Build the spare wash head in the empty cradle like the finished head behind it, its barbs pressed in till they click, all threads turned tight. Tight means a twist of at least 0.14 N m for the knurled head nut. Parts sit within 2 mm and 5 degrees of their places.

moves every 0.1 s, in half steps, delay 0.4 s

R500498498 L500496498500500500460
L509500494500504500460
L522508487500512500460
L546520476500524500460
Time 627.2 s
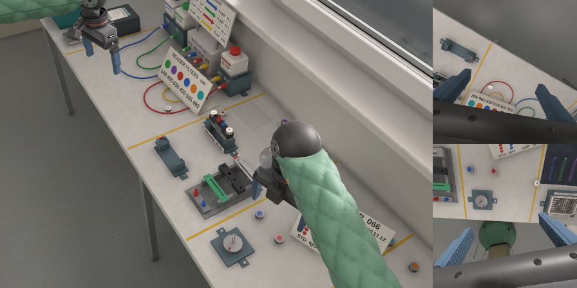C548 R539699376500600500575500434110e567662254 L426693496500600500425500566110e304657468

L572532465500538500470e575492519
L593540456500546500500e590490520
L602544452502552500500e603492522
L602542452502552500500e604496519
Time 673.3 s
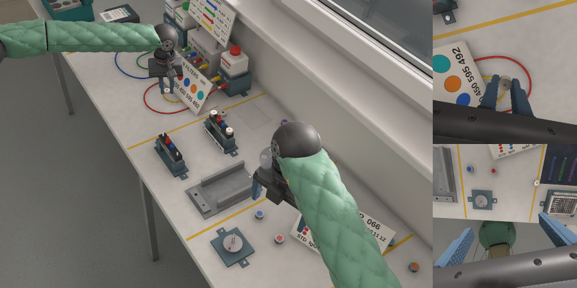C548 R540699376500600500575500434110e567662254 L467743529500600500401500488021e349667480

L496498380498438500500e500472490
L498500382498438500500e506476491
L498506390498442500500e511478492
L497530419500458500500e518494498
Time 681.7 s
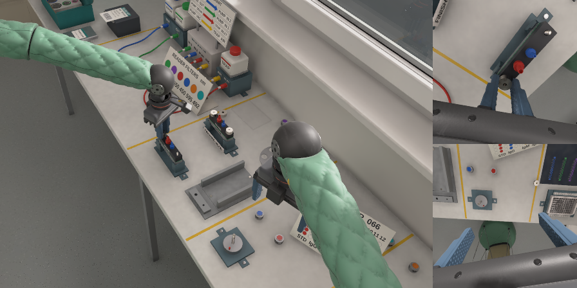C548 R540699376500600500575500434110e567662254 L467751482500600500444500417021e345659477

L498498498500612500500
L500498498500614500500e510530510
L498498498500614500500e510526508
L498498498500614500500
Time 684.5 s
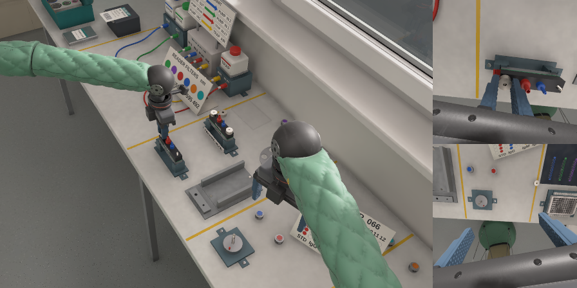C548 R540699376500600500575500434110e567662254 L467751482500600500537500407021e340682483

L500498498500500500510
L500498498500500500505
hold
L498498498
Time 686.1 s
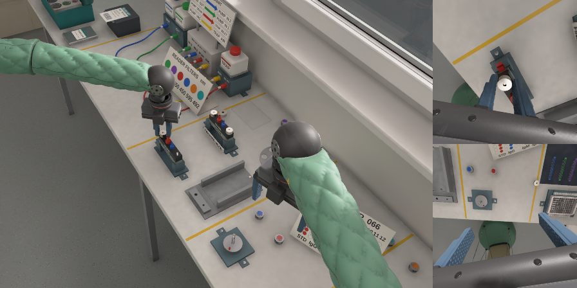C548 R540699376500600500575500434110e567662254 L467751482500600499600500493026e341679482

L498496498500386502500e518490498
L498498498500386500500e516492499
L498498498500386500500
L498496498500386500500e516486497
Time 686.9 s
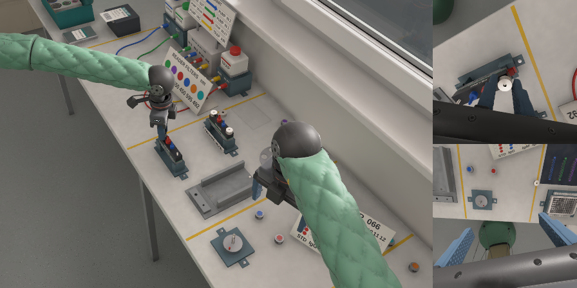C548 R540699376500600500575500434110e567662254 L467751482500600500493500600026e342672481

L498498500500382500500
L498498498500382500500e520482496
L500498498500380500500
L500496498500382500500e519482494
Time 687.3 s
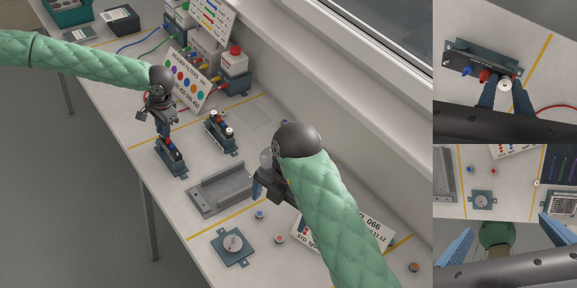C548 R540699376500600500575500434110e567662254 L467751482500600500421500562026e342668480

L498498498500380500500
L498496498500380500500e519480494
L498496498500388500474
L498496500500428500500
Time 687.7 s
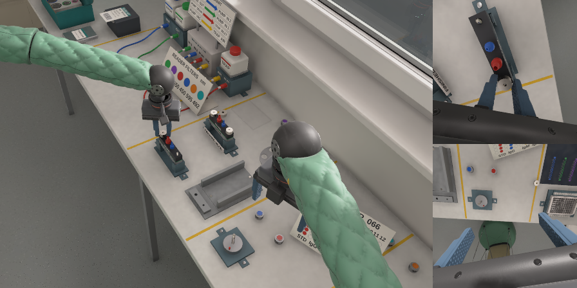C548 R540699376500600500575500434110e567662254 L467751482500600500401500483026e344664479

hold
hold
L498498498500508500500
L498498498500544500500e513510503
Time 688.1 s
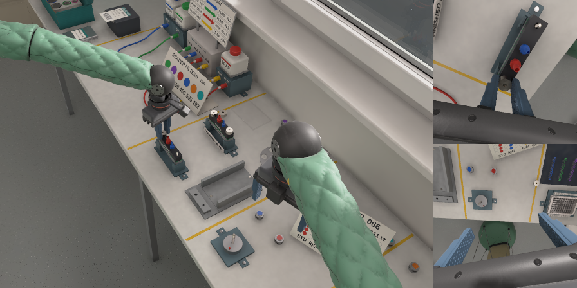C548 R540699376500600500575500434110e567662254 L467751482500600499439500421021e344660477

L498498498500586500500
L498498498500612500500e508528509
L498498500500614500500
L498498500500616500500e508528509
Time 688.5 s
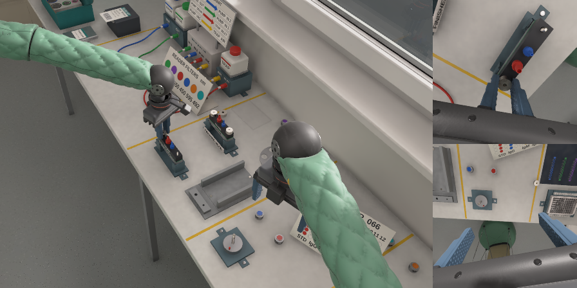C548 R540699376500600500575500434110e567662254 L467751482500600499431500427021e344660477

L498498498500616500500
L498498498500614498500e508526509
L498498498500616498500
L498498498500614500500e509520506
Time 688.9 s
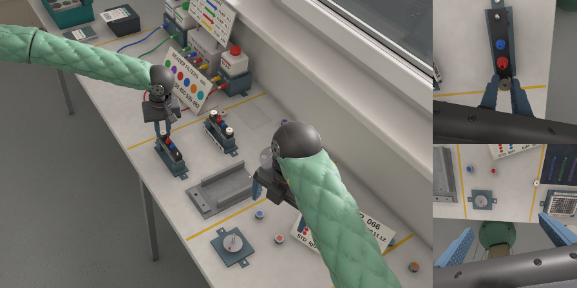C548 R540699376500600500575500434110e567663254 L467751482500600500400500499021e343665479

L498498498500616500500
L500498498500614500500e509522506
L498498498500614498500
L498498498500614498500e509522506
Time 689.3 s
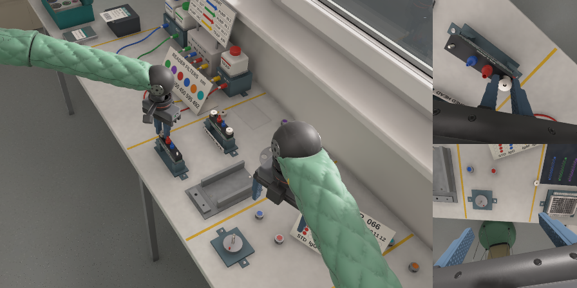C548 R540699376500600500575500434110e567662254 L467751482500600500431500572021e342669480

L498498498498616500500
L500498498498614500500e513520505
L500498498500616500500
L500498498500616498500e509520504
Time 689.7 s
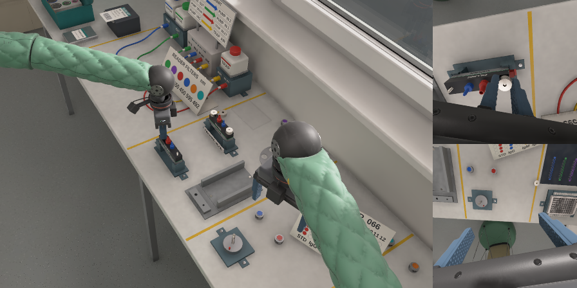C548 R540699376500600500575500434110e567662254 L467751482500600500495500600021e342672481

L498498498500616500500
L498498498500614500500e511518504
L498498498500614500500
L498498498500614500500e513514503
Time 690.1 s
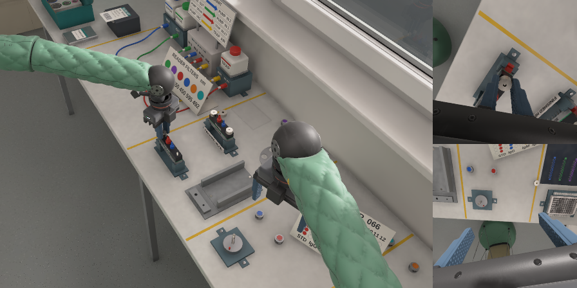C548 R540699376500600500575500434110e567662254 L467751482500600500569500572021e341675482

L498498498500614500500
L498498498500614500500e513516503
L498498498500614500500
L498498498500616500500e513516503
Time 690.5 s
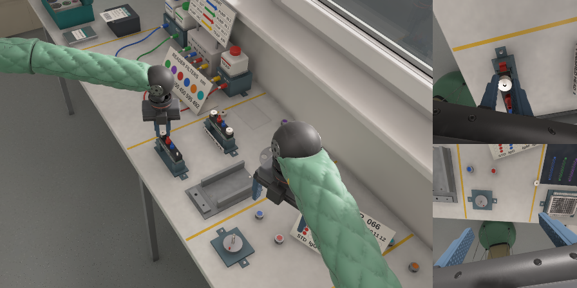C548 R540699376500600500575500434110e567662254 L467751482500600500600500499021e341678482

L498498498500614500510
L498498498500586500505
L498498498500540500500
L498498498500512500500
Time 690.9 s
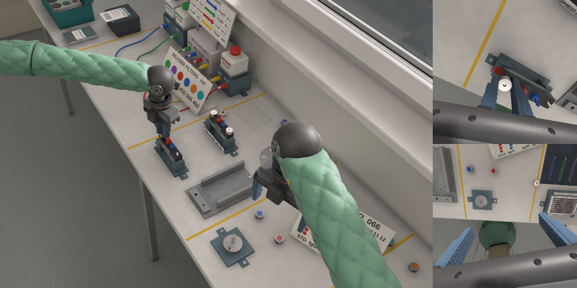C548 R540699376500600500575500434110e567662254 L467751482500600500568500427021e340681483

hold
L498498498500472500500e512494500
L498496500500426500500
L500496500500396500500e514492499
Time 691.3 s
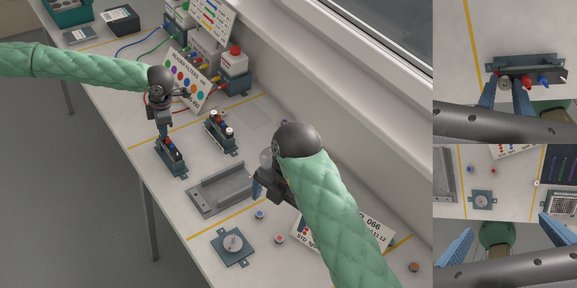C548 R540699376500600500575500434110e567662254 L467751482500600500525500403026e340683483

L500496498500386500500
L498496498500386500500e516490499
L498498498500386500500
L498496498500386500500e516492499
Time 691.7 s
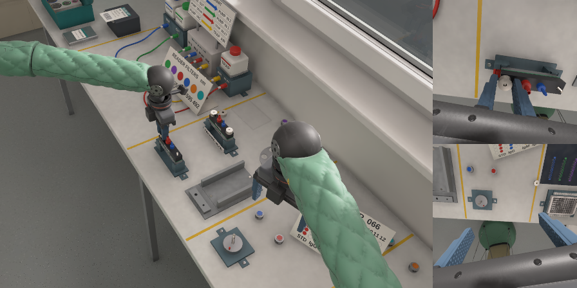C548 R540699376500600500575500434110e567662254 L467751482500600500555500416026e340682483

L498498498500386500500
L500496500500386500500e516490499
L500498500500386500500
L498496498500386500500e516490499
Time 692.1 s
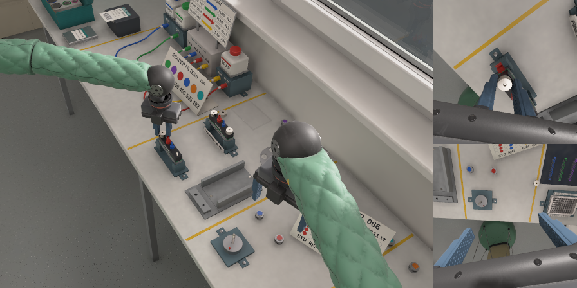C548 R540699376500600500575500434110e567662254 L467751482500600500600500492026e341679482

L498498498500384500500e514486497
L498496498500386500500
L498496498500386500500e518490498
L498498498500384500500
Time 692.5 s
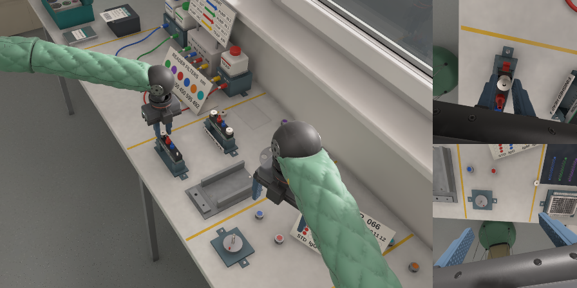C548 R540699376500600500575500434110e567662254 L467751482500600500580500560026e341677482

L500496498500386500500e520490498
L498498498500384500500e518486496
L500496500500384500500
L498498498500386500500e516486497
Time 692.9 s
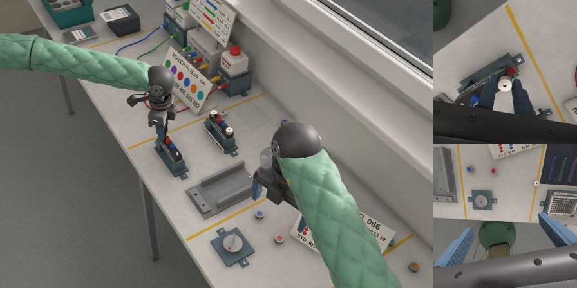C548 R540699376500600500575500434110e567662254 L467751482500600500502500600026e341673481

L498496498500384500500
L498496498500388500500e518486496
L498498500500384500500
L498496500500384500500e518486496
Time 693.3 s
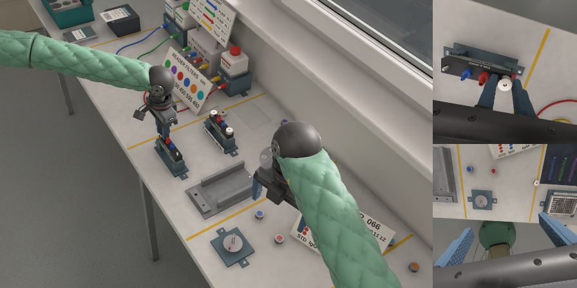C548 R540699376500600500575500434110e567662254 L467751482500600500435500576026e342670480

L498498498500386500500e517480494
L500496498500384500500
L498496498500384500500e519482494
L498498498500398500500
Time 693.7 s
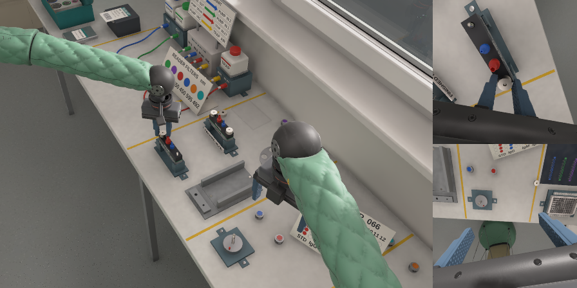C548 R540699376500600500575500434110e567662254 L467751482500600500400500506026e343666479

L498498498502438500500
hold
hold
L498496500500500500474
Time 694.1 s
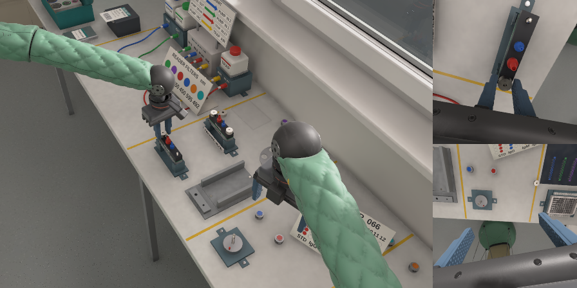C548 R540699376500600500575500434110e567662254 L467751482500600499427499431026e344662478

hold
hold
hold
L498498498500502500500
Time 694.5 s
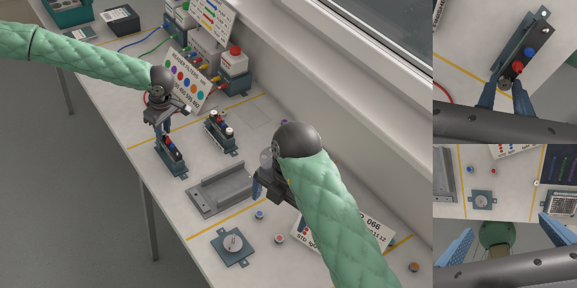C548 R540699376500600500575500434110e567662254 L467751482500600500440500420026e345660477

L498498498500534500500
L498498498500580500500e510522508
L498498498500610500500
L498498498500618500500e508528509
L498498498498620500500
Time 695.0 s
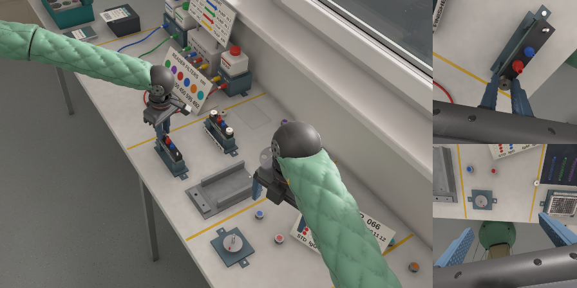C548 R540699376500600500575500434110e567662254 L467751482500600500434500425021e344661477

L498498498500620500500e508528509
L498498498500620500500
L498498498498616500500e510524508
L498498498498616500500
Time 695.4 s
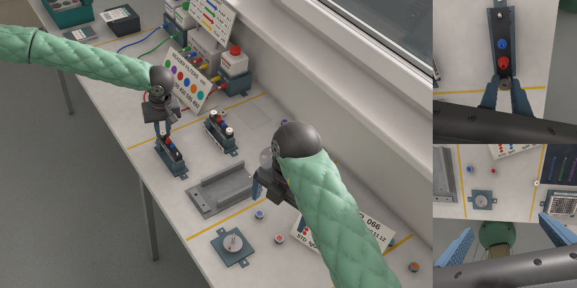C548 R540699376500600500575500434110e567663254 L467751482500600500400500495021e343665479

L498498498500614500500e511522506
L498498498500616500500
L498498498500614500500e511522506
L498498498500616500500
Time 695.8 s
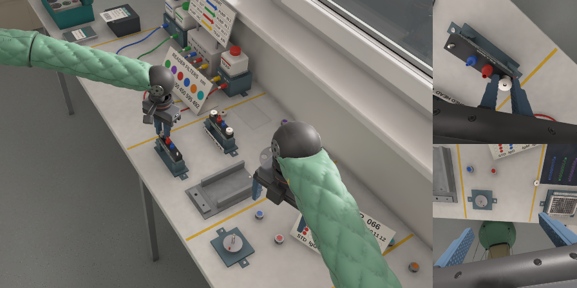C548 R540699376500600500575500434110e567662254 L467751482500600500429500570021e342669480

L498498498500612500500e513520505
L498498498500612500500
L498498498500614500500e513514503
L498498498500614500500
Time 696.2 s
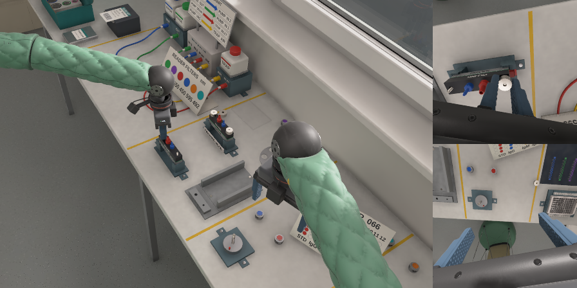C548 R540699376500600500575500434110e567662254 L467751482500600500504500600021e341673481

L498498498500614500500
L498498498500616500500e515522505
L498498500500614500500
L498498500500614500500e513514503
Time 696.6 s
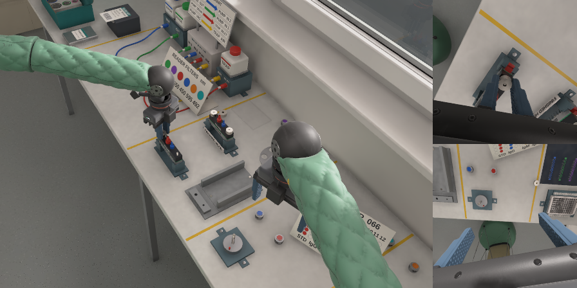C548 R540699376500600500575500434110e567662254 L467751482500600500574500567021e341676482

L498498498500612500500
L498498498500614500500e513516503
L498498498500614500500
L498498498500614500500e513516503
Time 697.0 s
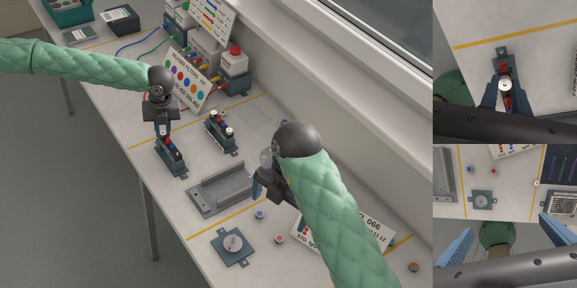C548 R540699376500600500575500434110e567662254 L467751482500600500600500493021e341679482

L498498498500614500510e509510502
L498498498500588500505
L498498498500542500500
hold
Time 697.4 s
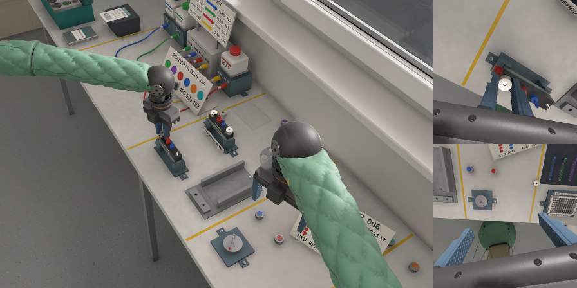C548 R540699376500600500575500434110e567662254 L467751482500600500571500430021e340681483

hold
L500496500500470500500
L500496500500426500500e516498501
L498496498500394500500
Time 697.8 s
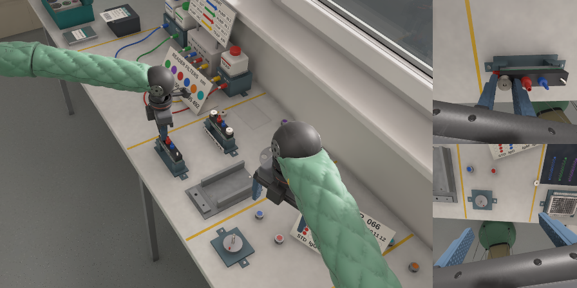C548 R540699376500600500575500434110e567662254 L467752482500600500529500404026e340682483

L498496498500386500500e514494499
L498498498500384500500e516492499
L500496500500382500500
L498496498500382500500e516492499
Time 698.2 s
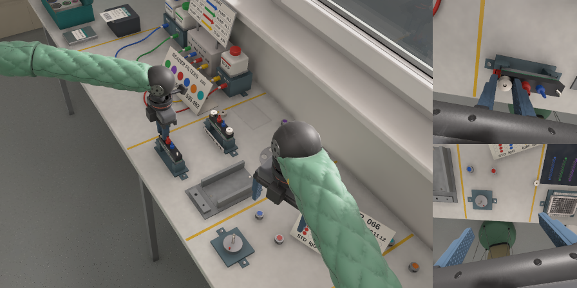C548 R540699376500600500575500434110e567662254 L467751482500600500566500425026e340681483

L498500498500380500500
L498498498502384500500e518490498
L498496498500384500500e518488498
L500496498500384500500
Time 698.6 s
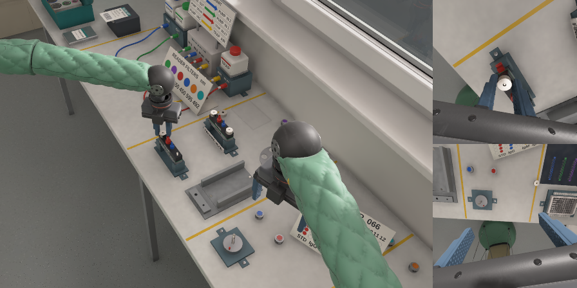C548 R540699376500600500575500434110e567662254 L467751482500600499599500488026e341680482

L498498498500382500500e518490498
L498496500500382500500
L498496500500384500500e518486496
L498498498500382500500
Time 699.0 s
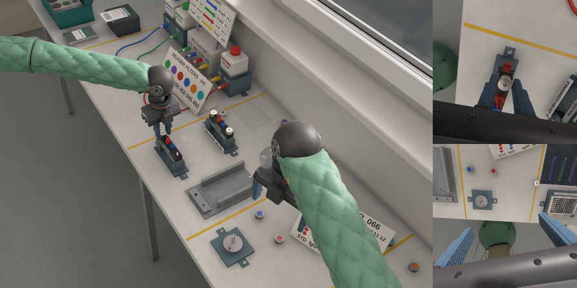C548 R540699376500600500575500434110e567662254 L467751482500600500577500564026e341677482

L500496498500384500500e518484496
L498496498500382500500
L498496498500382500500e520488498
L498498498500382500500
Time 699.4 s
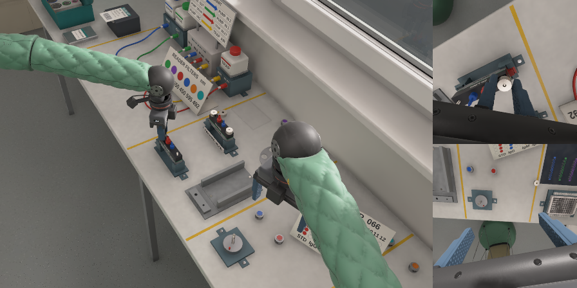C548 R540699376500600500575500434110e567662254 L467752482500600500504500600026e341674481

L500496500500384500500e518486496
L498498500500382500500
L498496498500384500500e517482494
L498496498500384500500
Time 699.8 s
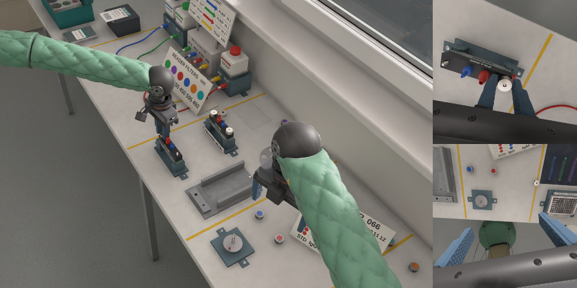C548 R540699376500600500575500434110e567662254 L467751482500600500429500570026e342670480

L500498498500410500500e518486496
L498498500500452500500
hold
L498498498
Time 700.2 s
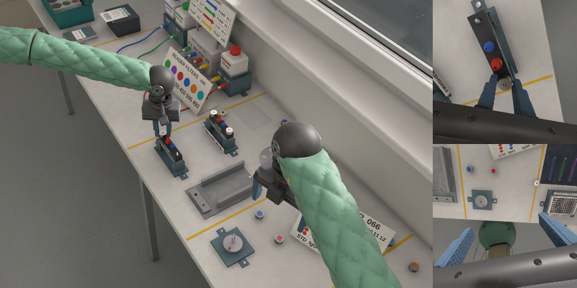C548 R540699376500600500575500434110e567662254 L467751482500600500400500495026e343666479

hold
L498498498500500500474
hold
hold
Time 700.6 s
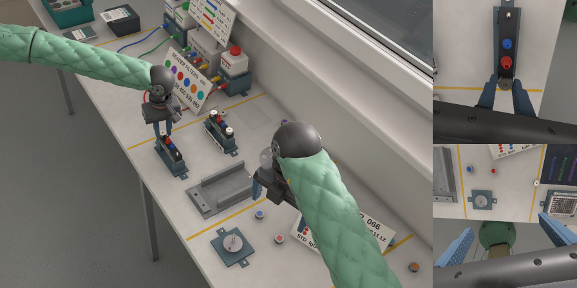C548 R540699376500600500575500434110e567662254 L467751482500600500407500464026e344663478

hold
L498496498500524500500
L498496498500568498500e509520506
L498496498500604498500
L498496498500616500500e508526509
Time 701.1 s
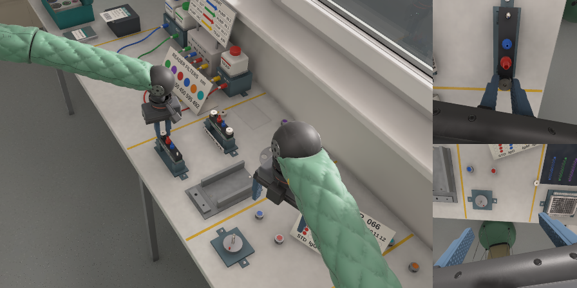C548 R540699376500600500575500434110e567662254 L467751482500600500407500464021e344663478

L498498498500618500500
L500496498500614500500e512526508
L498496498500618500500e509524506
L498496498498618500500
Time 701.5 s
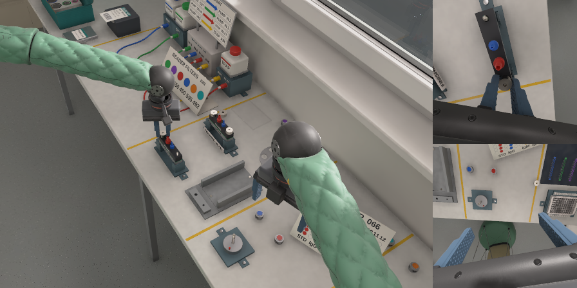C548 R540699376500600500575500434110e567662254 L467751482500600500400500504021e343666479

L498496498498614500500e509522506
L498496498500614500500
L498496498500618498500e511522506
L498498498498618500500
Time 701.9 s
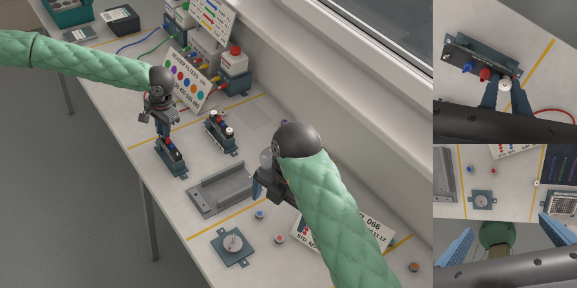C548 R540699376500600500575500434110e567662254 L467751482500600500436500577021e342670480

L498496498498616500500e515520505
L498498498500618500500
L498496498500616500500e511516504
L498496498500618500500
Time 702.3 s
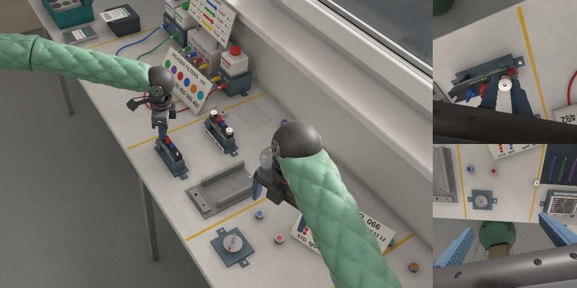C548 R540699376500600500575500434110e567662254 L467751482500600500522500598021e341675481

L498496498500616500500e513516503
L498498498500606500500
L498496498500588500500e515514503
L498496498500578500500
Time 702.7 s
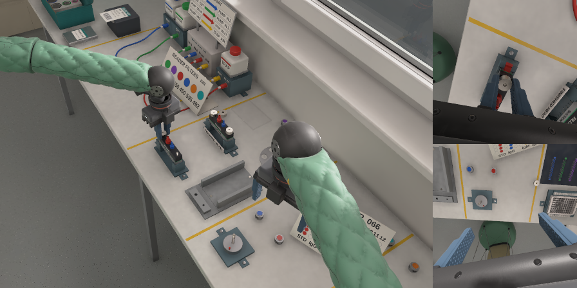C548 R540699376500600500575500434110e567662254 L467752482500600500582500558021e341677482

L498496498500574500500e515512503
L498498498500552500500
L498498498500524500500
hold
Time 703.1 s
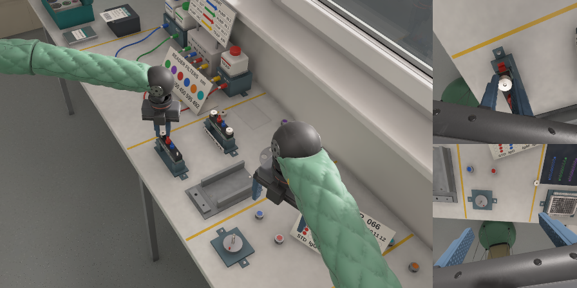C548 R540699376500600500575500434110e567662254 L467752482500600500599500488021e340680482

hold
L500496498500516502500
L500496498500530500500
L498498498500536500500e515504501
